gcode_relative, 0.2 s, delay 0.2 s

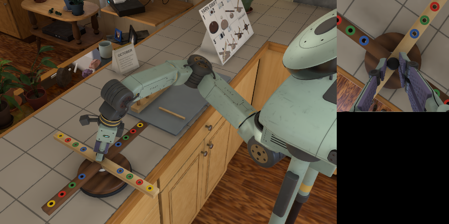R 632 376 116, 26 23 -94, 68 -73 0, 24. Base. Camera -13 738 869, 52 -56 -64, -75 -66 -3

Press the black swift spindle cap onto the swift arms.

G91 G1 X-0.1 Y0.0 Z-6.5 A0.0 B0.0 C0.0 S0.3
